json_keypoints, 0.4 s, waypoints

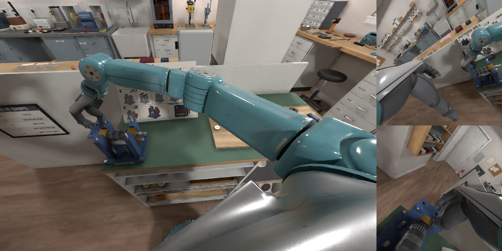R 572 99 1040, -1 1 -100, 43 90 0, 16, tips 15 30 124, 24 61 125, 7 61 125. L 413 230 1322, 0 0 -100, -100 0 0, 96, tips 15 12 123, 21 -106 124, 4 -106 125. Base. Head -30 48. Camera 129 -39 1384, 58 -33 -74, -50 -87 0
{"right": {"points": [572.9, 98.1, 1160.5, 564.1, 82.4, 1040.5, 579.8, 115.1, 1040.5], "thumb": [15.2, 29.8, 124.5], "index": [24.1, 60.7, 125.4], "middle": [7.0, 61.3, 125.4]}, "left": {"points": [413.2, 230.2, 1442.3, 355.1, 230.1, 1322.4, 471.1, 230.2, 1322.3], "thumb": [15.2, 12.0, 123.1], "index": [21.2, -105.7, 124.2], "middle": [4.1, -106.2, 125.3]}, "base": [0.0, 0.0, 0.000], "head": [-0.523, 0.836]}

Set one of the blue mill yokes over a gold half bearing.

{"right": {"points": [572.3, 98.4, 1151.4, 566.7, 89.5, 1031.4, 576.0, 108.7, 1031.4], "thumb": [18.3, 54.3, 116.0], "index": [21.8, 48.9, 121.5], "middle": [6.1, 51.1, 121.1]}, "left": {"points": [413.0, 230.2, 1442.4, 354.9, 230.1, 1322.5, 470.9, 230.2, 1322.4]}}
